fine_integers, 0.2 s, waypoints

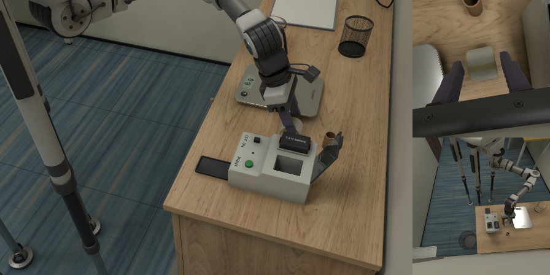R 652 -350 858, 29 -29 -91, -70 -71 0, 51. Camera 154 -893 1534, 31 62 -72, 89 -45 0
65154,-34988,85776,27055,-11106,5840,5148

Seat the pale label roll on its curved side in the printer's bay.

65149,-34986,85784,27057,-11101,5844,3448
